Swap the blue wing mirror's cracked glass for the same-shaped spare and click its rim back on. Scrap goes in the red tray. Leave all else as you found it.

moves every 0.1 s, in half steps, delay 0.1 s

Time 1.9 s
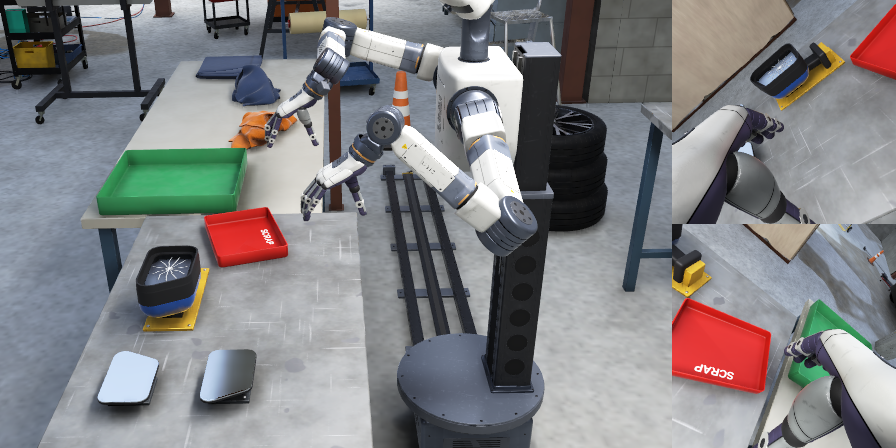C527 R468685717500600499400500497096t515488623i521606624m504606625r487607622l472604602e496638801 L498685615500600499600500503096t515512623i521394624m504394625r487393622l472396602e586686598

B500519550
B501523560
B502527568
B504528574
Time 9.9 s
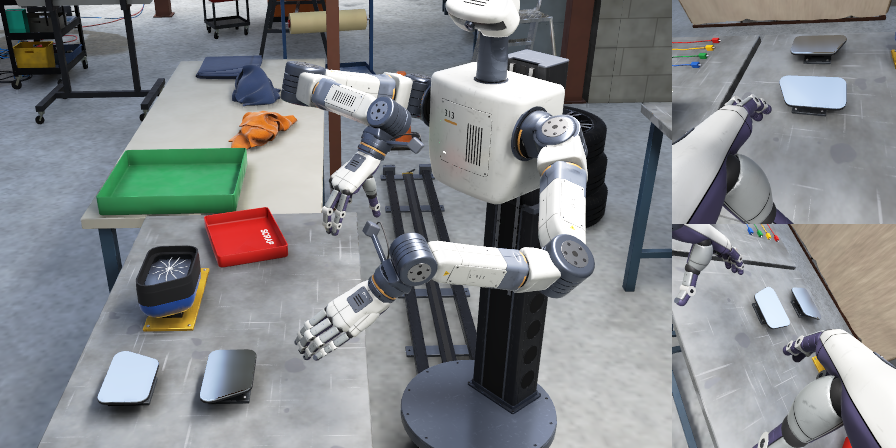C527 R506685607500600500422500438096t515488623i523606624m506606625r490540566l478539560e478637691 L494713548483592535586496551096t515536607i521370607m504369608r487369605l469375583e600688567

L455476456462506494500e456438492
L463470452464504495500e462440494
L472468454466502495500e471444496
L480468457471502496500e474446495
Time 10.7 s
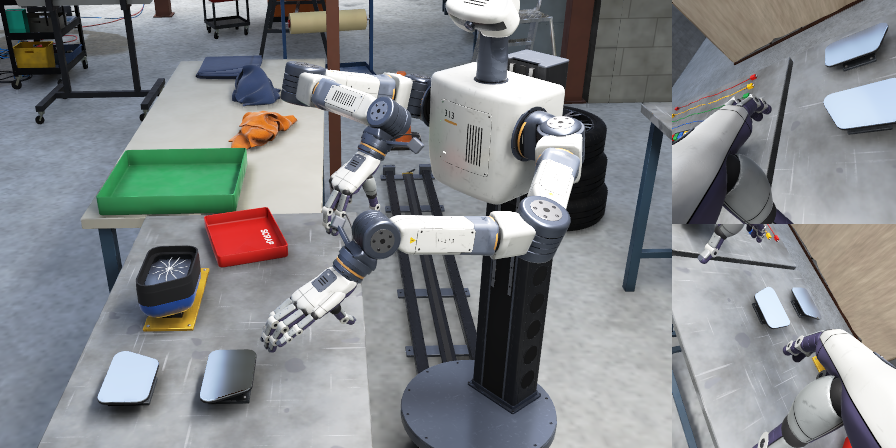C527 R506685607500600500422500438096t515488623i523606624m506606625r490540566l478539560e478638691 L484703531490600498588509546096t515536607i521370607m504369608r487369605l469375583e589669566

L497490490493500500500
hold
hold
R477504508499506502500t500503501i501496501m500496500 Lt500497503i500503503m500504503r500504503l501503504
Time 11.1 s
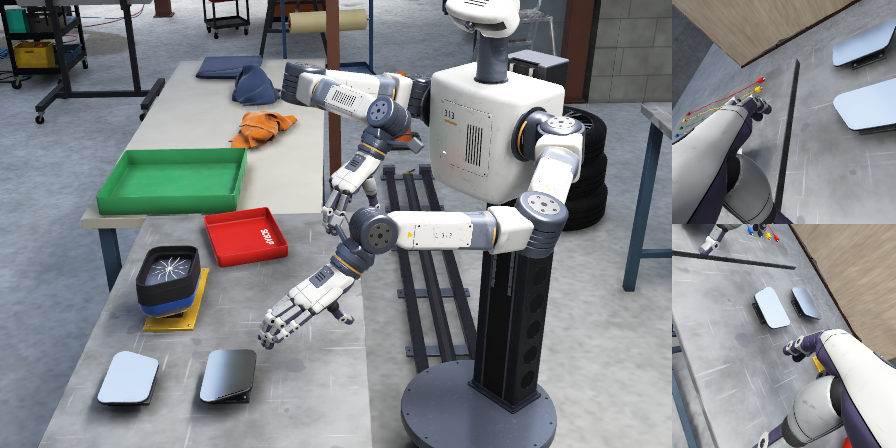C527 R506685607500600500422500438096t515488623i523605624m506606625r490540566l478539560e478638691 L484702530491599495588511546096t515536607i521371607m504369608r487369605l469375583e588668566

R451510516499512502500t500512501i501485501m500488500 Lt500490509i500512510m500513510r500512510l503510511
R421516525499518504500m500488500 Lt500488510r500512510l502510511
R407520530499520504500t500513500i500489500m500488500 Lt500490507i500513509m500512509r500512509l501511510
R396522535498524506500t500511500i500489500m500488500 Lt500493504i500509506m500508505r500506504l500505504
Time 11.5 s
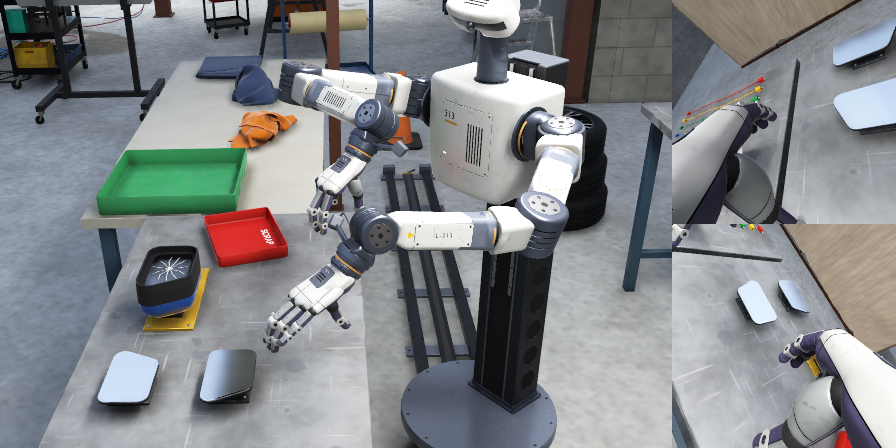C527 R493687611498600499416498446077t515500624i524590625m506594625r490540566l478539560e474639698 L484702530491599495588511546096t515525616i521382617m504382618r487382615l472386595e588668566

R391522535498526506500t500513500i500488500m500488500 Li500505503r500506504l500505504
R389522534498526506500t500514500i500489500m500488500 Lt500496502i500504503m500505503r500505503l500503503
R389522534498524506500t500512500i500488500m500488500 Lt500496502i500503502m500503502
R391522535498524506500t500510500i500488500m501488500 Lt500495503m500502501
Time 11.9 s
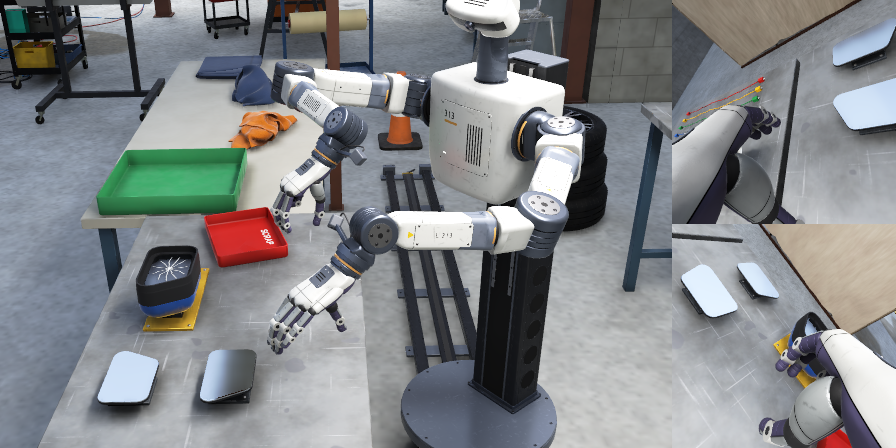C527 R469692619494600498407494463043t515517624i524574626m506577625r490540566l478539560e469642707 L484702530491599495588511546096t515519619i521389622m504389623r487389619l472392600e588668566

R391522535498526506500t500509500i500487500m501488500 Lt501483504i500513504m500507501
R392522534498526506500t500509500i500494500m500488500 Lt500499500i500501500m500500501
R391522535498526506500t500510500i500494500m500495500 Lt500502499i500498499m500499500
R389522534500524507500t500506500i500496500m500494500
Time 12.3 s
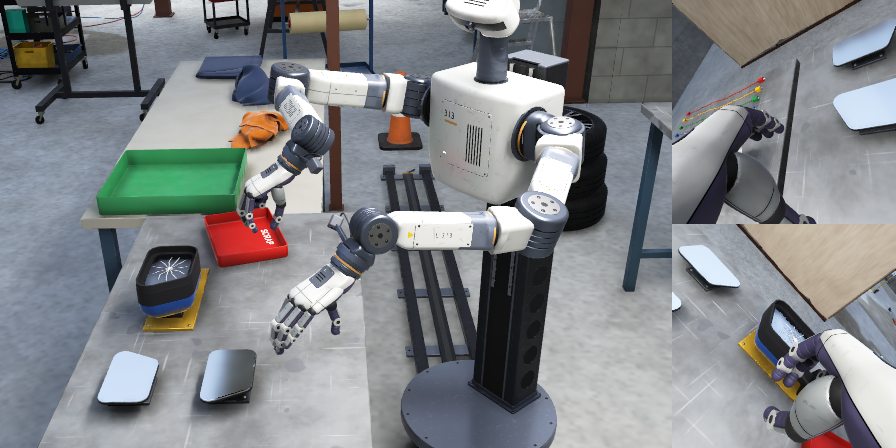C527 R451696625491600499403490477024t515527625i524565626m506565626r490540566l478539560e467645714 L484702530491599495588511546096t515513621i521393623m504391624r487389619l472392600e588668566

R391522535498524509500t500504500
R396520532498524506500t500504499i499496499m500497499
R408518529498522506500t502519494i498490497m499491496r500500498l501501498
R425514523499518504500t500502500i499500500m499500500r499500500l501500500
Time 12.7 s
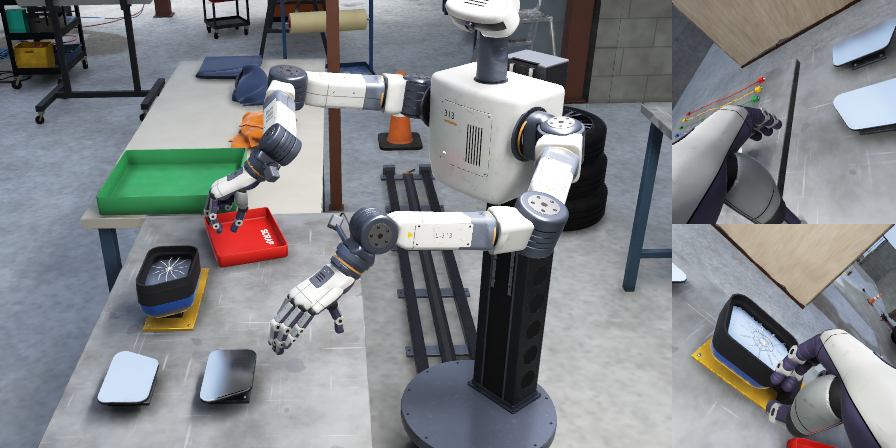C527 R431700631487599499401487493010t515535623i523559625m506560624r490540566l478539560e466648717 L483702530491599495588511546096t515516621i521390622m504390623r487389619l472392600e588668566

R443512520499514504500i501503501m500502501r500500501
R466506512t499491503r500500501l500500501
hold
R498500499
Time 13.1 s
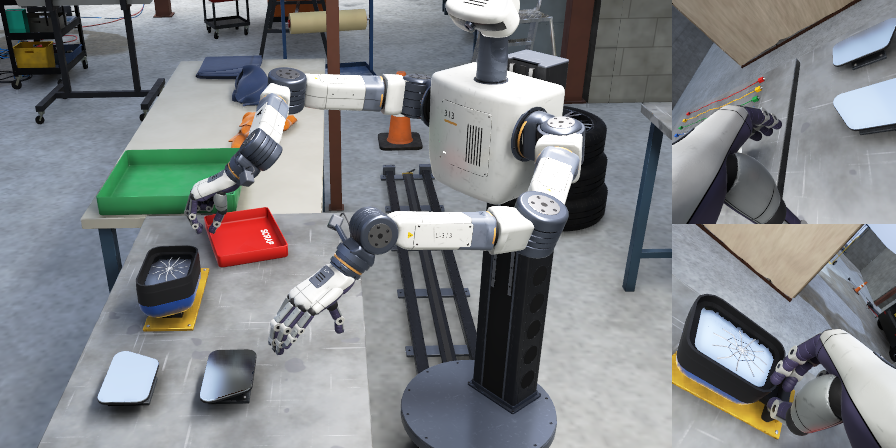C527 R423702634485599500401485499015t515532624i524562626m506562625r490540566l479539560e465650718 L484702530491599495588511546096t515516621i521390622m504390623r487389619l472392600e588668566

hold
hold
R492506474
R483512450500502500500
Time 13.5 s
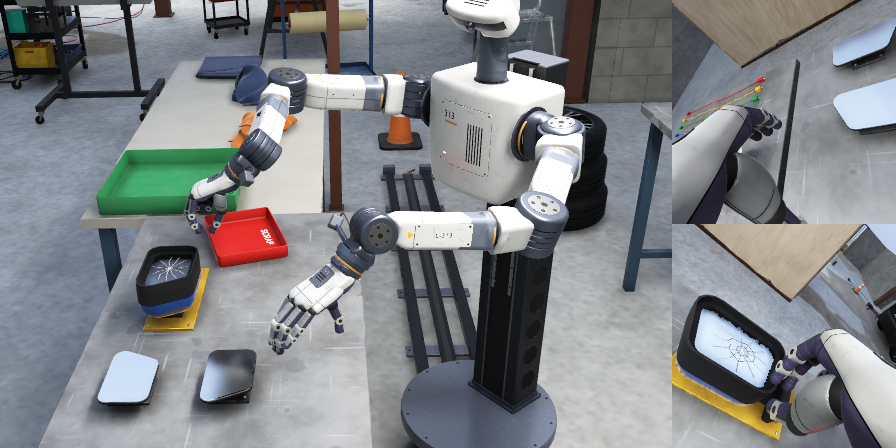C527 R422702633485599500401485499015t515532625i524562626m506562625r490540566l479539560e466650716 L484702530491599495588511546096t515516621i521390622m504390623r487389619l472392600e588668566

R476524425
R476536419
R483550440
R491556468
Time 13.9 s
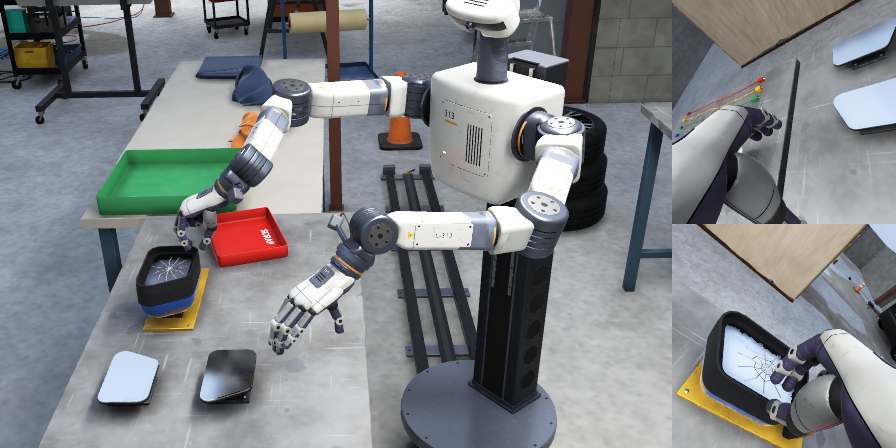C527 R418708619485599501401485500015t515532625i524562626m506562625r490540566l479539560e470654700 L484702529491599495588511546096t515516621i521390622m504390623r487389619l472392600e588668566

R496550492
R497536500499502502500
R500520500
hold
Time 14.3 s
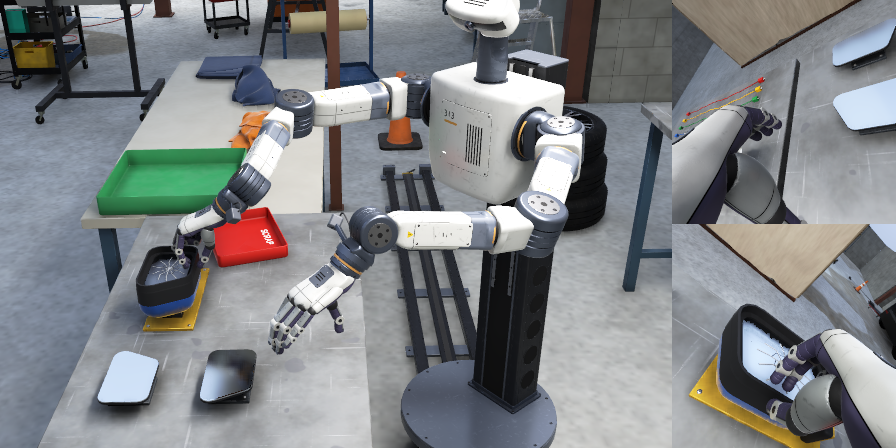C527 R417716618485599500401485501015t515532625i524562626m506562625r490540566l479539560e471659698 L483702530491599495588511546096t515516621i521390622m504390623r487389619l472392600e588668566

hold
hold
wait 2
Rt500506500i500494500m500495500
hold
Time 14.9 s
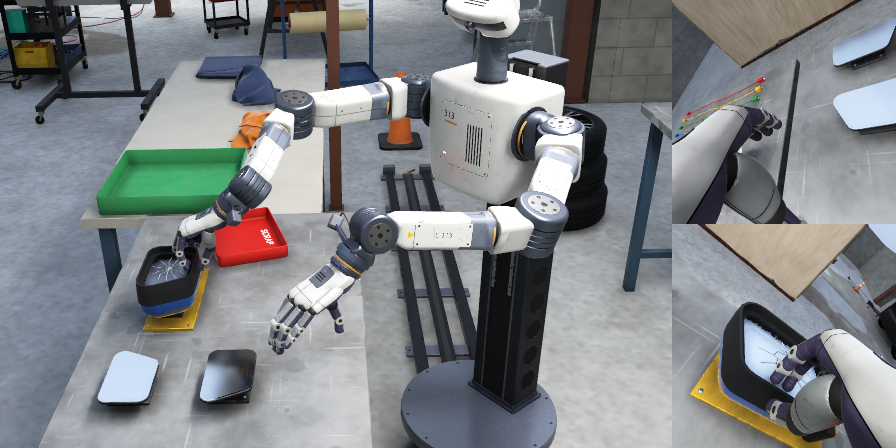C527 R418716618484599500401484501013t515533625i524561626m506561625r490540566l479539560e471659698 L484702530491599495588511546096t515516621i521390622m504390623r487389619l472392600e588668566

Rt500506500i499493500m500495500
Rt500505500i499493500m500495500
Rt500505500m500495500
Rt500502500i500498499m500495500
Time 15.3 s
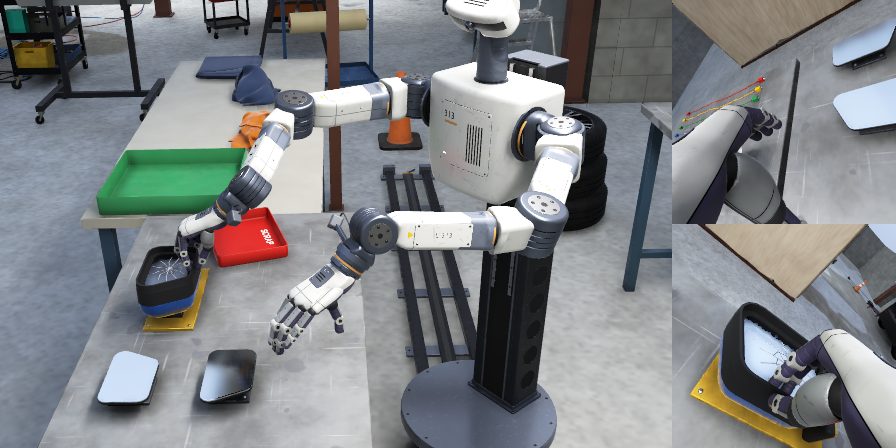C527 R418716618484599500401484501002t515539625i524554627m506555626r490540566l479539560e471659698 L484702530491599495588511546096t515516621i521390622m504390623r487389619l472392600e588668566

Rt502521491i497487494m499491495r500500499l500500499
Rt505540477i494477489m498482488r500500497l500500497
Rt509551461i492471483m498475482l501500497
Rm498477483r500500497
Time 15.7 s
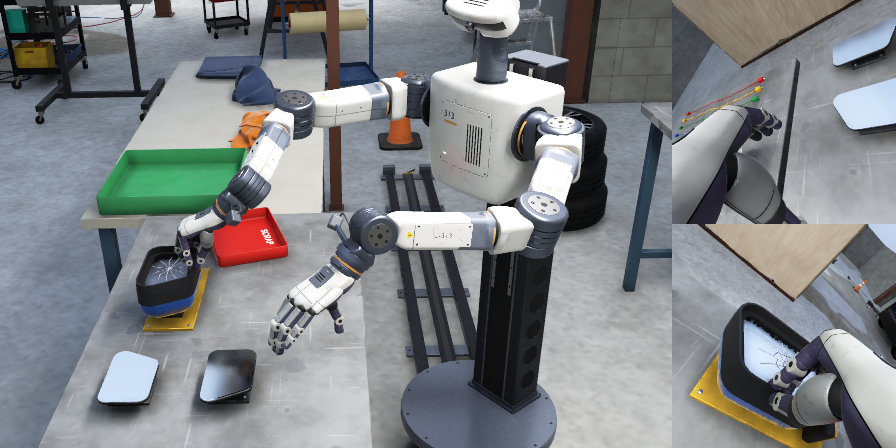C527 R417716618484599500401484501000t515541624i524553626m506553625r490540564l479539558e471659698 L483702530491599495588511546096t515516621i521390622m504390623r487389619l472392600e588668566

Rt509550462i491470482m497475482r500500497l501501497
Rt509549463
Ri490469482r500500497
Rr500500497l500500498
R500496500
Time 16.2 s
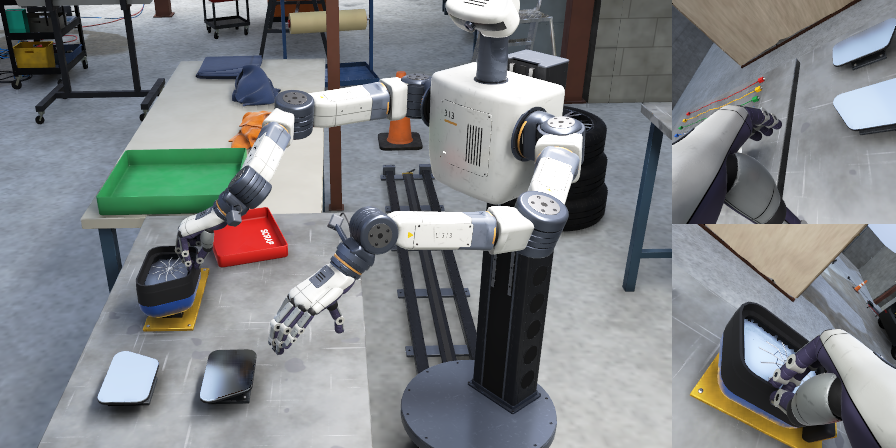C527 R418716618484599500401484501000t515542624i525553626m507554625r490540560l479540554e471659698 L484702530491599495588511546096t515516621i521390622m504390623r487389619l472392600e588668566

R500492500i490469482r500501497l500500498
R500486500
R500478500
R500460500r499501499l500501499
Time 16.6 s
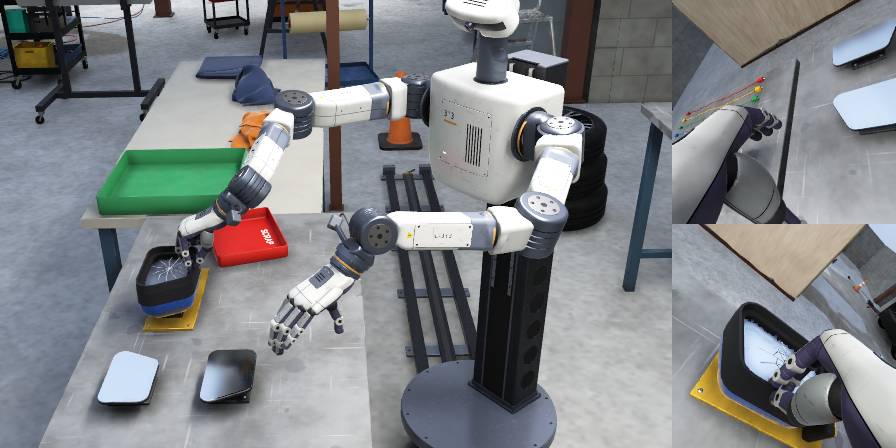C527 R417715618485599500401485501000t515542624i524553626m507554625r490541557l479540552e471658698 L483702529491599495588511546096t515516621i521390622m504390623r487389619l472392600e588668566

R502448501
R504440515500498500500
R507440540500496500500r500502499l500501499
R512454574500494500500
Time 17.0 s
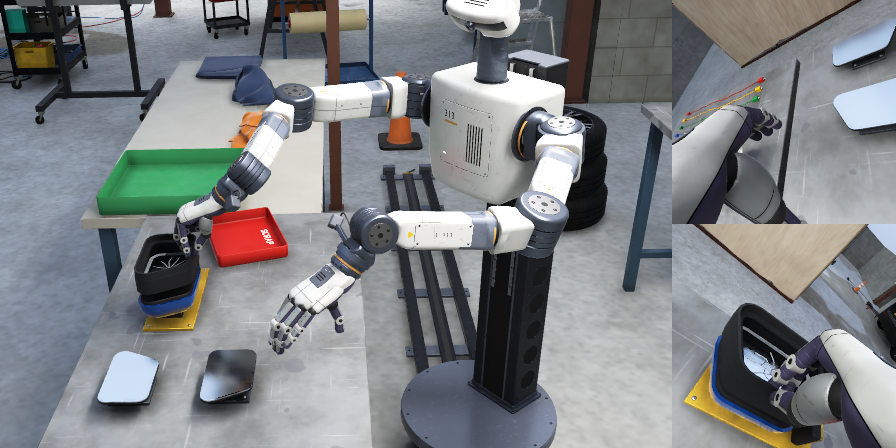C527 R418705620484599500401484500000t515542624i524553626m507554625r490542557l478541552e469652703 L484702529491599495588511546096t515516621i521390622m504390623r487389619l472392600e588668566

R516472602500492500500
R519490617500490500500
R520500620501490498500
R520502620501490498500
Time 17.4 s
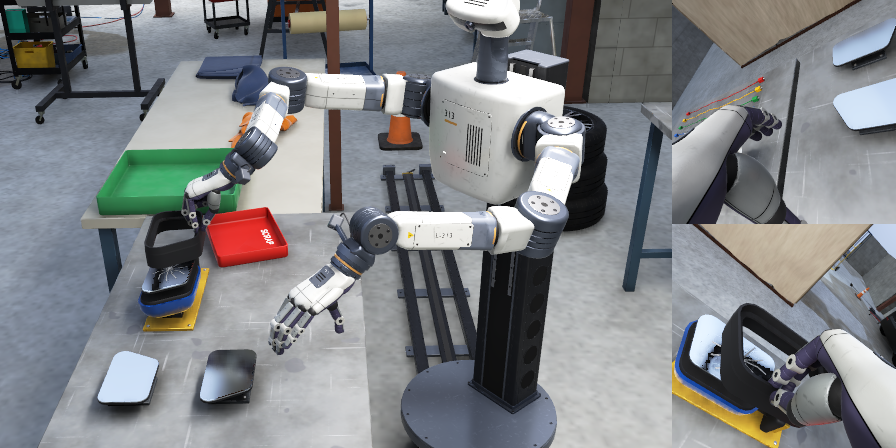C527 R421700639484599499402484494000t515542624i524553626m507554625r490543556l478542551e464649727 L484702530491599495588511546096t515516621i521390622m504390623r487389619l472392600e588668566

R520500620501490498500
R520498623500490500500
R522500624501490498500
R521500618501492498500
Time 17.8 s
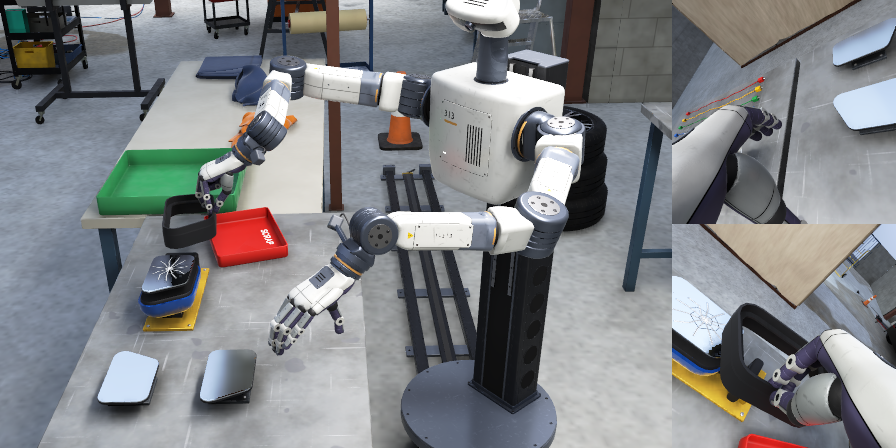C527 R425700662484599498402484488000t515542624i524553626m507554625r490543556l478542551e466650752 L484702530491599495588511546096t515516621i521390622m504390623r487389619l472392600e588668566

R520500610501492498500
R516498592500492500500
R514500575500494500500
R509500552500496500500
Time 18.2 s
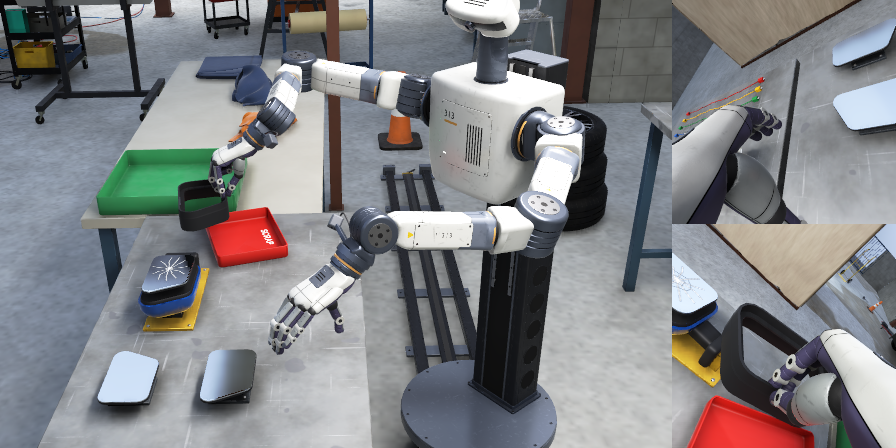C527 R429700682484599497403484482000t515542624i524553626m507554625r490543556l478542551e474653773 L484702530491599495588511546096t515516621i521390622m504390623r487389619l472392600e588668566

hold
R501500506
hold
hold
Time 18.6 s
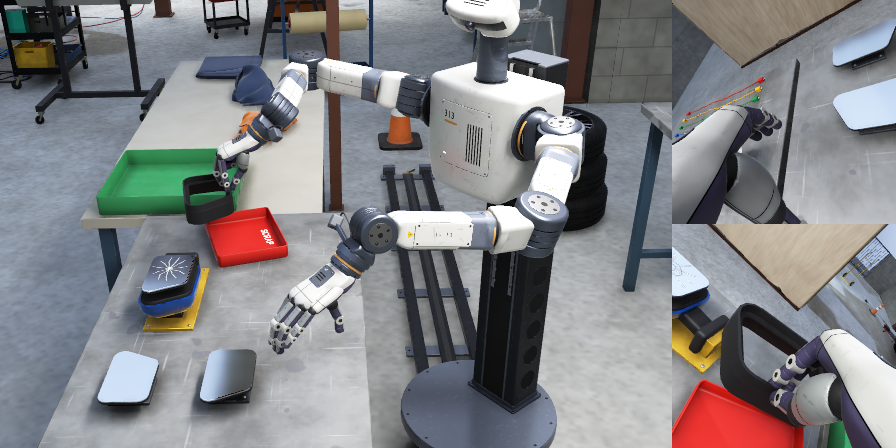C527 R430700687484599497403484481000t515542624i524553626m507554625r490543556l478542551e475653776 L484702530491599495588511546096t515516621i521390622m504390623r487389619l472392600e588668566

B500500499
B500500492
B500500479
R499500502 B500500463
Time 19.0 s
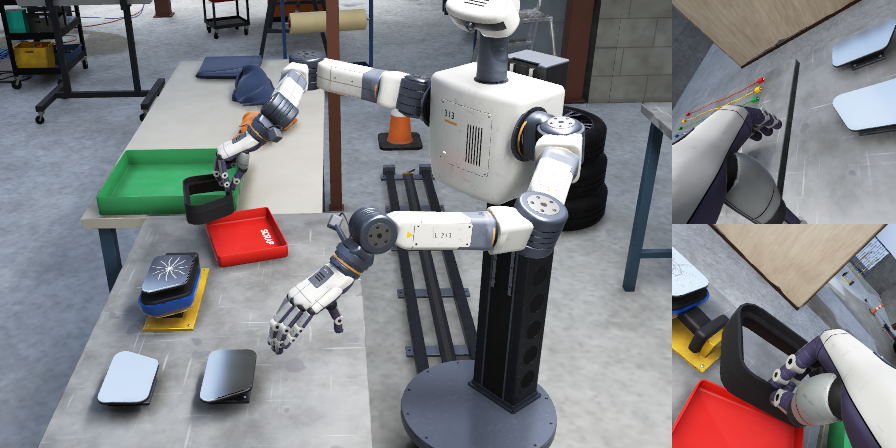C527 R430700691484599498403484484000t515542624i524553626m507554625r490543556l478542551e477653779 L479702532490599495589511544096t515516621i521390622m504390623r487389619l472392600e585668566

B500500449
B500500437
B500500430
L500500500500500500500 B500500426
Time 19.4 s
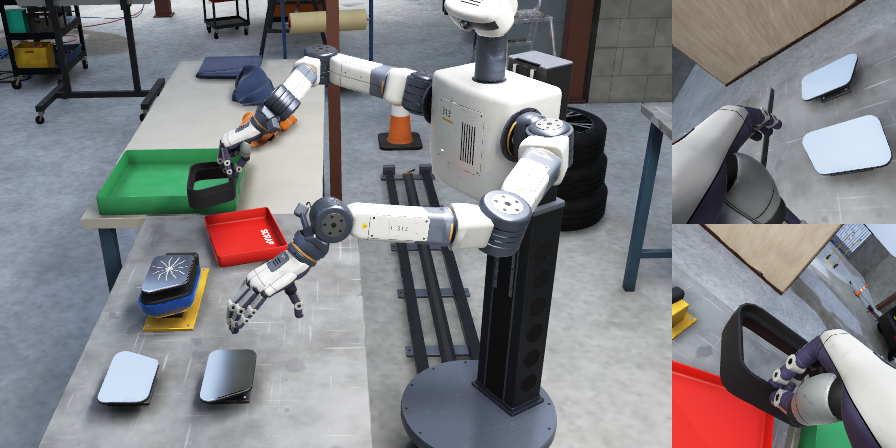C527 R430700715484599500401484498000t515542624i524553626m507554625r490543556l478542551e493653798 L456702551490599497595511530096t515516621i521390622m504390623r487389619l472392600e562668570

B500500426
B500500429
Rt509549464i490468481m497474482 B500500437
B500500446
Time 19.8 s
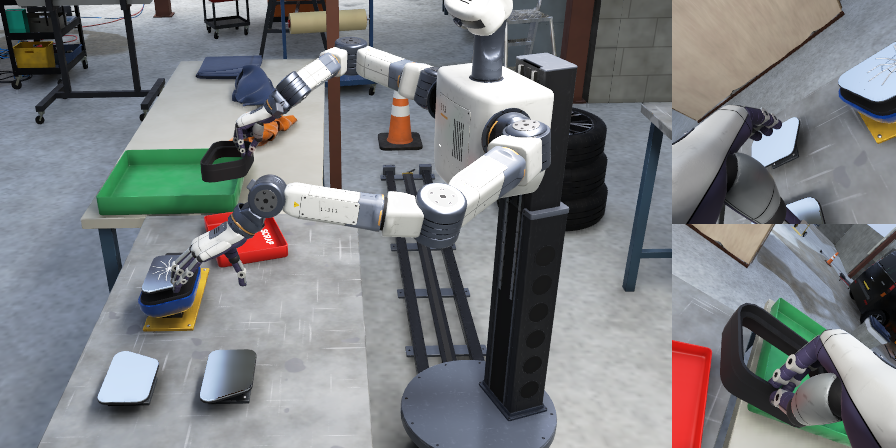C527 R438700753485599503403484521000t515542624i524553626m507554625r490543556l478542551e515653817 L426702588490599499599510508096t515516621i521390622m504390623r487389619l472392600e536668580

B500500459
B500500474
hold
hold
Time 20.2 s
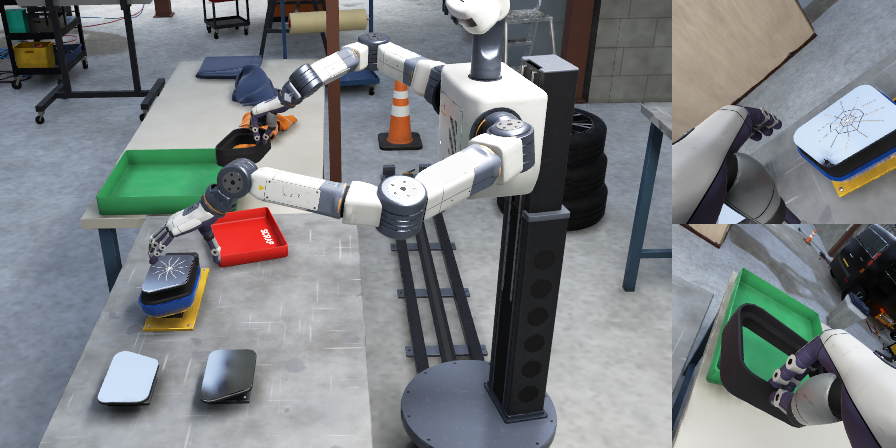C527 R444700767485599504406484529000t515541624i524553626m506554625r490543556l478542551e525653824 L417702603490599500599510499096t515516621i521390622m504390623r487389619l472392600e526668586

hold
hold
hold
L497500504
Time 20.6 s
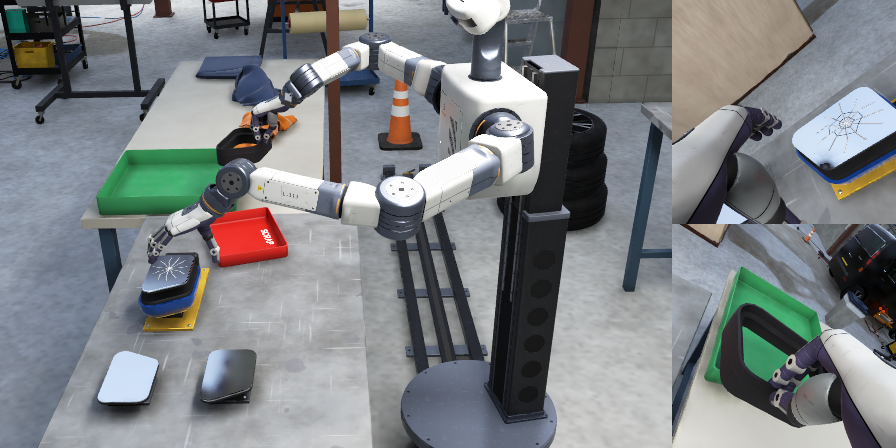C527 R443700766485599505406484529000t515541624i524553626m506554625r490543556l478542551e525653824 L417702602489599500599511499096t515516621i521390622m504390623r487389619l472392600e527668586

L487508518
L474520534
L458530558
L448538569
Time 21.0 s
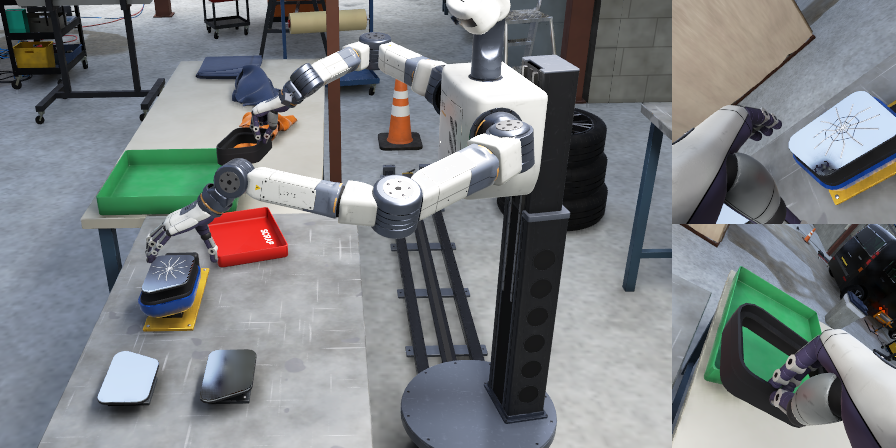C527 R443700766485599505406484529000t515541624i524553626m506554625r490543556l478542551e525653824 L413705608489599500599511499096t515516621i521390622m504390623r487389619l472392600e522669591

L448546575
L453554565
L469558542
L485558520
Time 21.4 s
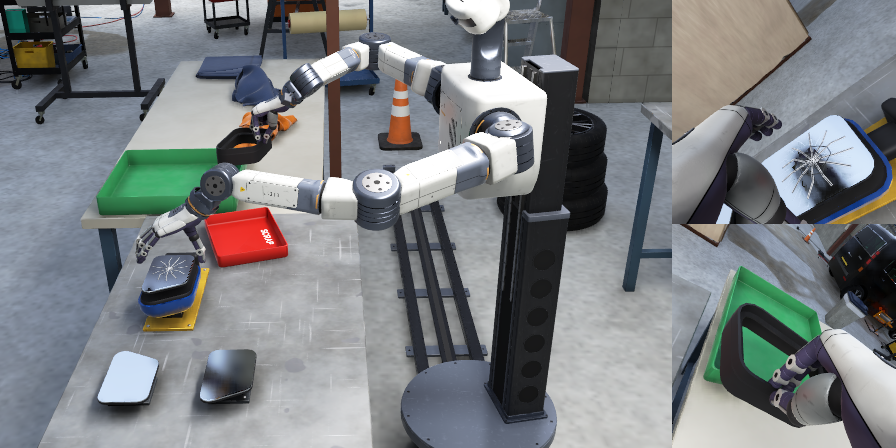C527 R443700766485599505406484529000t515541624i524553626m506554625r490543556l478542551e525653824 L404715621490599500599510499096t515516621i521390622m504390623r487389619l472392600e514672605

L497550504
L500538500
L500522500
hold
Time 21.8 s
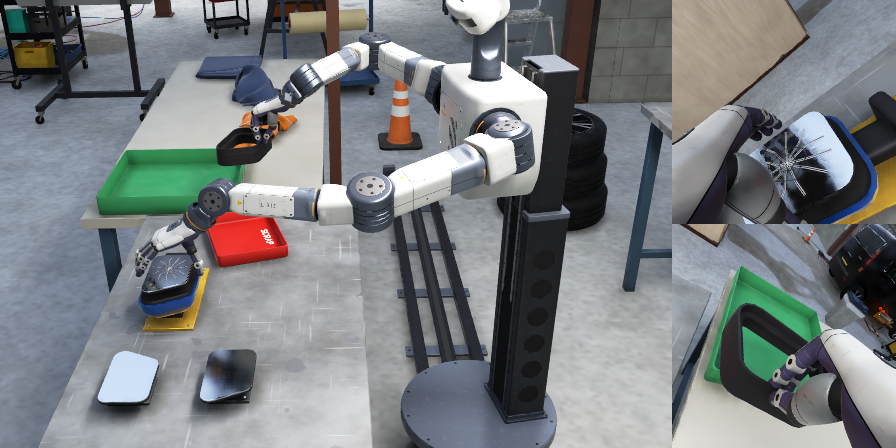C527 R443700766485599505406484529000t515541624i524553626m506554625r490543556l478542551e525653824 L404722621489599500599511499096t515516621i521390622m504390623r487389619l472392600e514675607

hold
hold
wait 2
Lt500497502i500504502m500505502r500505502l500506504
hold
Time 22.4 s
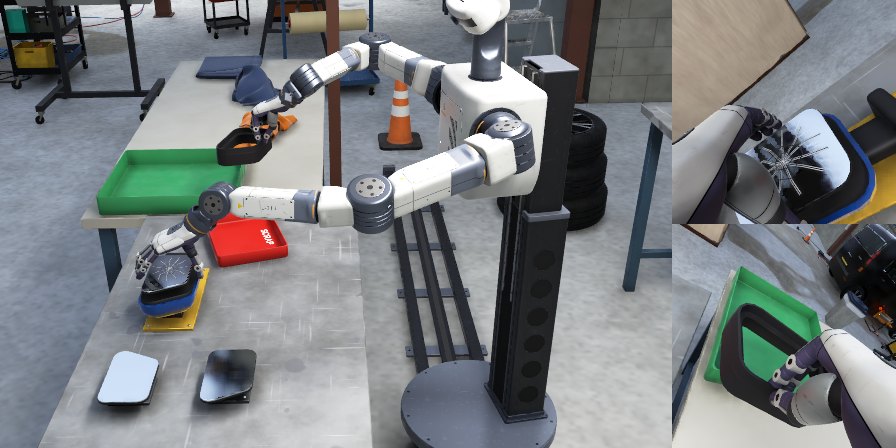C527 R443700766485599505406484529000t515541624i524553626m506554625r490543556l478542551e525653824 L404723621489599500599511499096t515516621i521391622m504390623r487390620l472394601e514676607

Lt500496502i500504502r500505502
Lt500495502i500503502m500504501r500504501l500504502
Lm500506500r500506500l500504502
Lt500497501i500503501l500504502
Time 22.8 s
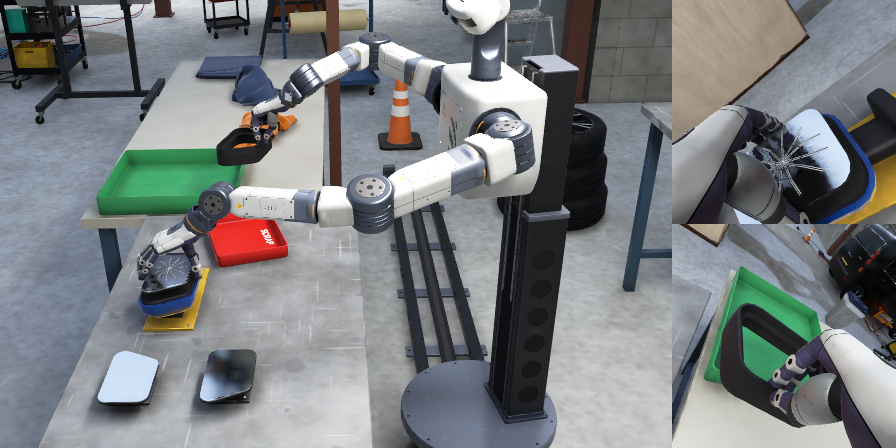C527 R443700766485599505406484529000t515541624i524553626m506554625r490543556l478542551e525653824 L404723621489599500599511499096t515512623i521394624m504396625r488395622l472401605e514676607

Lt500501500i500499500m500505500r500505500l500505502
Lt500499500i500502500m500501500r500501500l500499499
Lt500494502i500504501r500501500
Lt500487504i500506502m500502501
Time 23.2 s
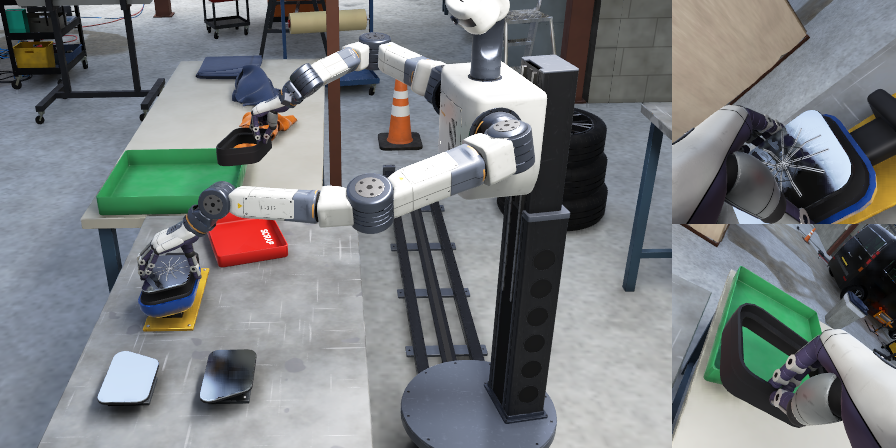C527 R443700766485599505406484529000t515541624i524553626m506554625r490543556l478542551e525653824 L403723621489599500599511499096t515513623i521396625m504399625r488399621l473407608e514676607

Lt500486504
Lt500489503m500503501r500503501
Lm500504500
Li500506502
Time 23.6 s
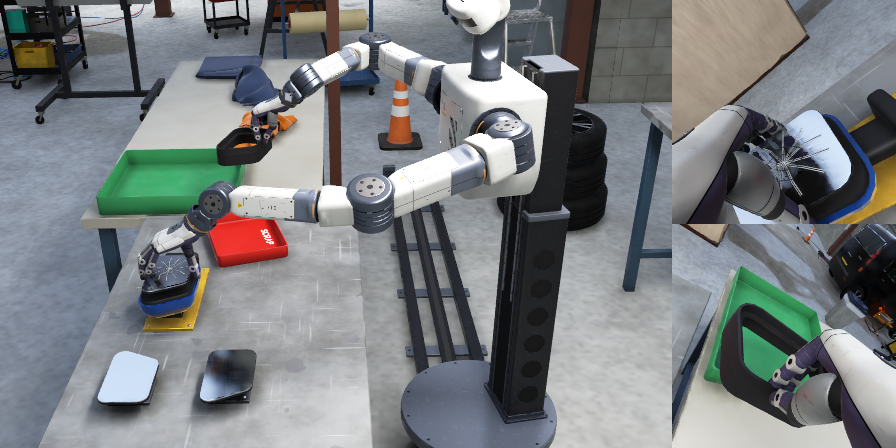C527 R443700766485599505406484529000t515541624i524553626m506554625r490543556l478542551e525653824 L404722621489599500599511499096t515509624i521396625m504399625r487399622l473406607e514675607

Lr500503501
Rt510549464i490467480
L500488498
L500464498
L507448517500498500500r500502500e503472484
L518450550500494500500
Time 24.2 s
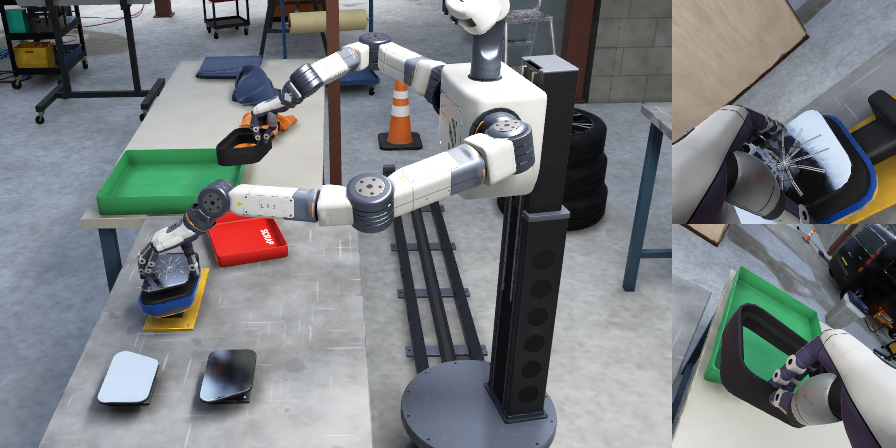C527 R443700766485599505406484529000t516541624i524553626m506554625r490543556l478542551e525653824 L404717622490599500599510500096t515509624i521397625m504399625r487399622l473406607e514673606

L531468582500490498500
L536488601501488496500
L539498612501486496500
L540504614501486496500
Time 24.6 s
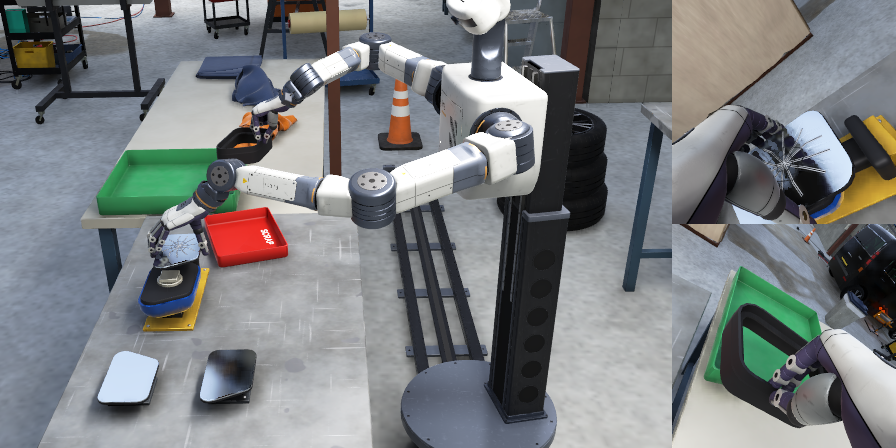C527 R443700766485599505406484529000t516541624i524553626m506554625r490543556l478542551e525653824 L410714637491600499599509506096t515509624i521397625m504399625r487399622l473406607e514672605

L541502612501486496500e485498532
L541504610501486496500e484494538
L541504612501488496500
L541504612501488496500
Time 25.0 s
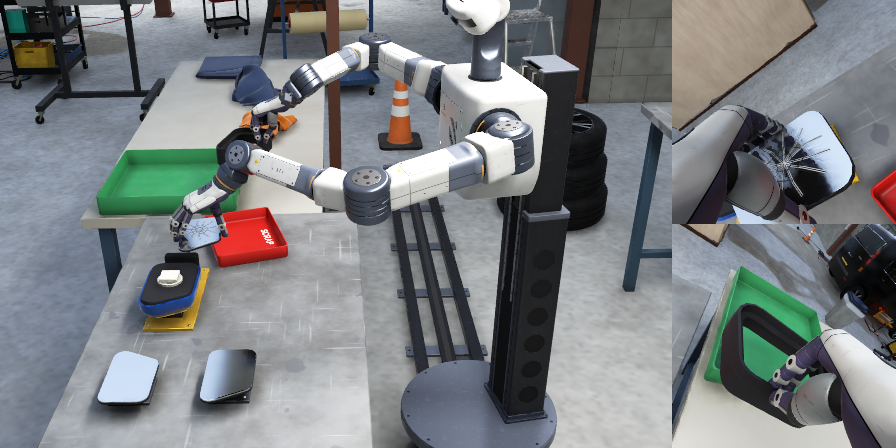C527 R443700766485599505406484529000t516541624i524553626m506554625r490543556l478542551e525653824 L419715660493600499598507517096t515509624i521397625m504399625r487399622l473405607e511672612

L542504614501486496500
L541504612501486496500
L541512612501488496500
L539524608501490496500e486502575
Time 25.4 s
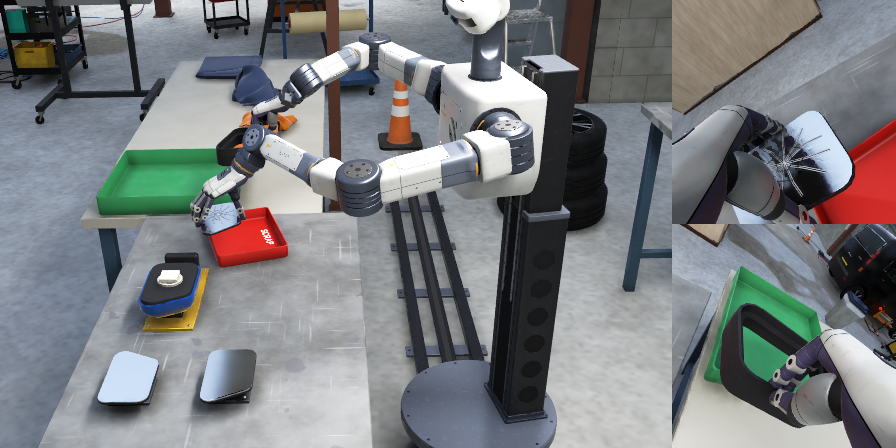C527 R443700766485599505406484529000t516541624i524553626m506554625r490543556l478542551e525653824 L427716682496600499597504525096t515509624i521397625m504399625r487399622l473405607e508673625

L537540597501492496500e489492567
L529554582500494498500e494502560
L524560563t499491502r501503501e498518550
L519556548e504528537
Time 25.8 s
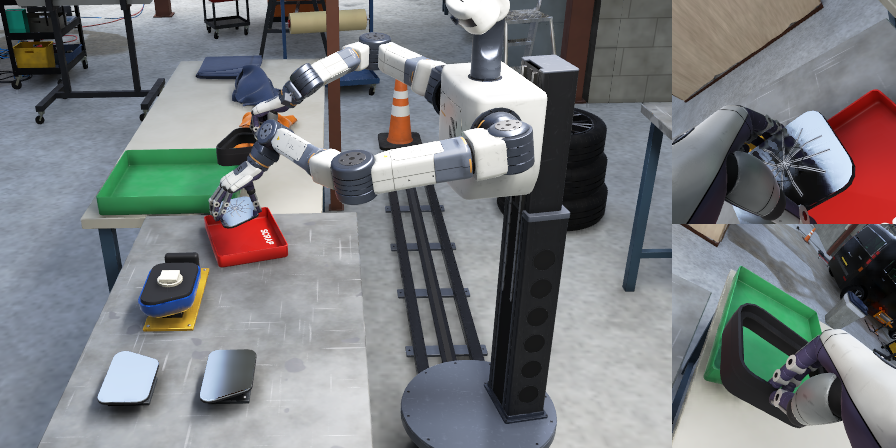C527 R443700766485599505406484529000t516541624i524553626m506554625r490543556l478542551e525653824 L433724697497600499596503529096t515509624i521397625m504399625r487399622l473405607e507674638

L512538528e502518525
hold
L502504502i500504501r500501500
hold
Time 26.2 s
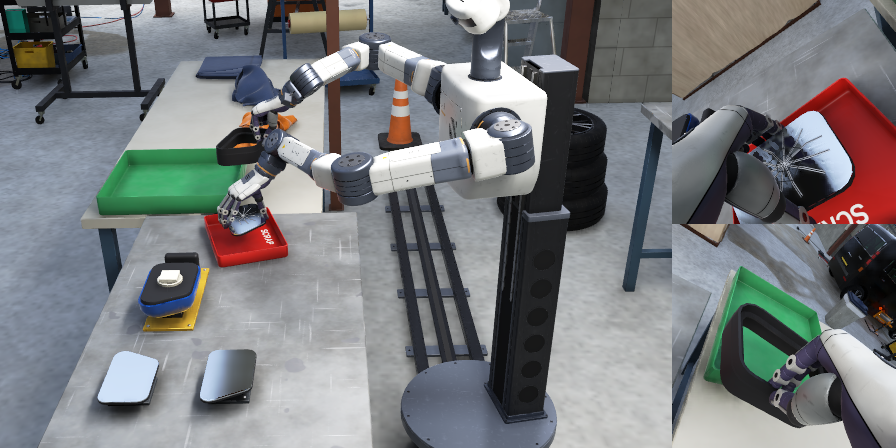C527 R443700766485599505406484529000t516541624i524553626m506554625r490543556l478542551e525653824 L435730702497600499596503529095t515509624i521397625m504399625r488399622l473405607e507676641

hold
L500520500
L500540500
L500554500
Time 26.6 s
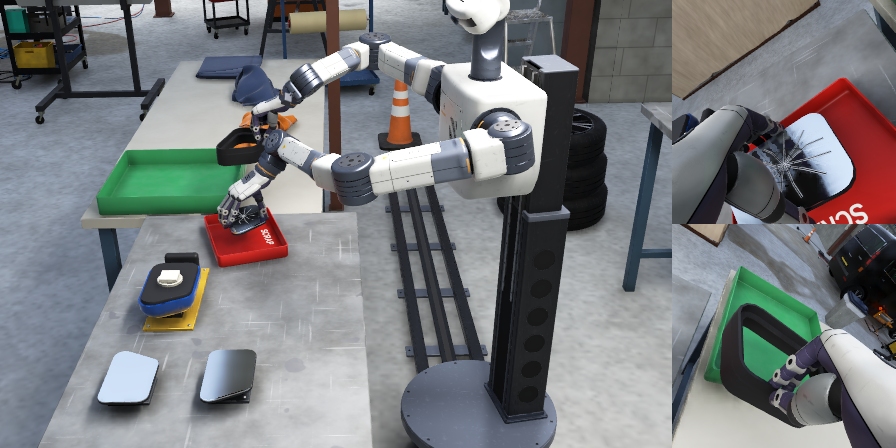C527 R443700766485599505406484529000t516541624i524553626m506554625r490543556l478542551e525653824 L435732702497600499596503529095t514509624i521398625m504400625r488399622l473405607e508678641

L500552500
L500544500
L500532500
L500516500
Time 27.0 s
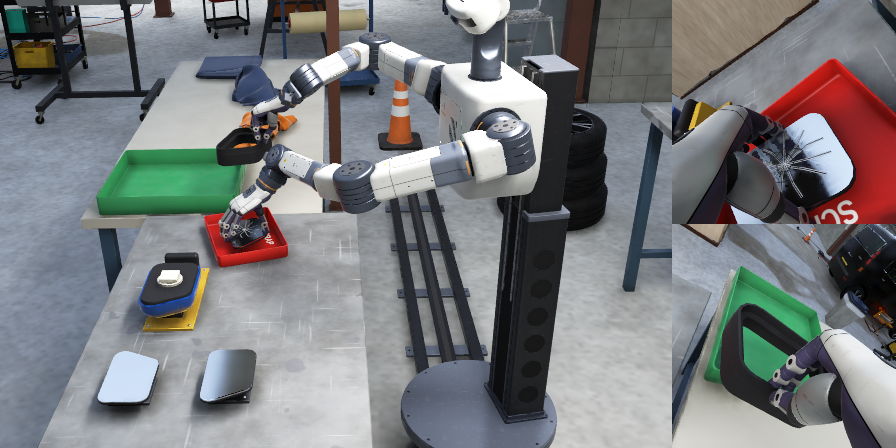C527 R443700766485599505406484529000t516541624i524553626m506554625r490543556l478542551e525653824 L435742702498600499596503529095t514509624i521398625m504400625r488399622l473405607e509683643

hold
hold
Lt500496501i500501500m500501500l500499500
Rt509548465 Lt500501500i500499500m499500500r500501500l500501500
Lt500502499i500498499m500498500r500498500l500498499
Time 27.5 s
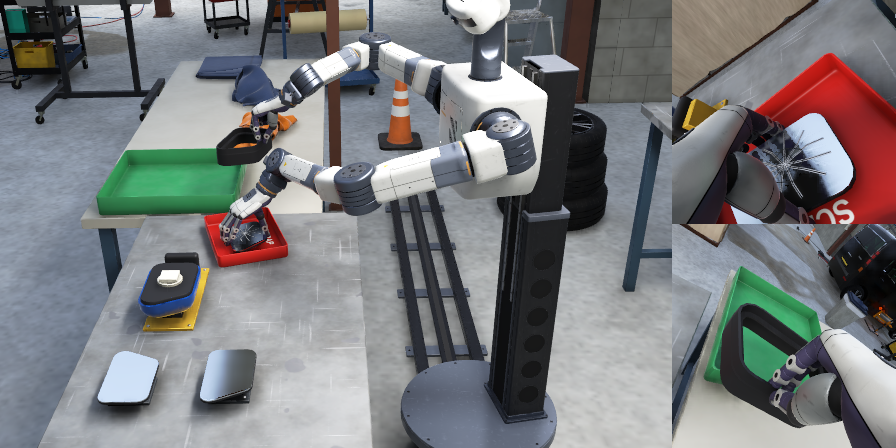C527 R443700766485599505406484529000t515541624i524552626m506553625r490543556l478542551e525653824 L435743703497600499596503529096t514511623i521398625m504400625r488400622l473405607e509683643

Lt500503499i500495498m500495500r500496500l500496498
Lt500507497i500490496m500489498r500490498l500489494
L500502500t501507497i500488494m500489497l500489494
Lt501506497i500492496m500494498r500494498
